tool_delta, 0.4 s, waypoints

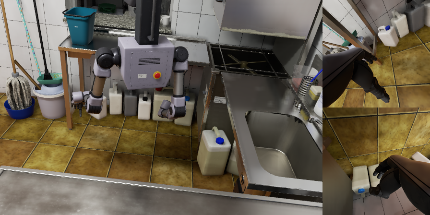R 213 1267 1977, 59 20 78, -49 86 16, 34, tips 15 23 125, 23 71 125, 5 71 125, -13 72 122, -33 72 109. L -521 1297 1894, 0 100 0, 31 0 -95, 96, tips 15 12 123, 26 -105 124, 5 -106 125, -16 -106 122, -40 -102 103. Base. Camera 1690, 5 54 84, 100 -9 0

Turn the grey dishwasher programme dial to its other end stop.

R508513503500500500501t500500500i500500501m500500501r500500500l500500500 L500500516
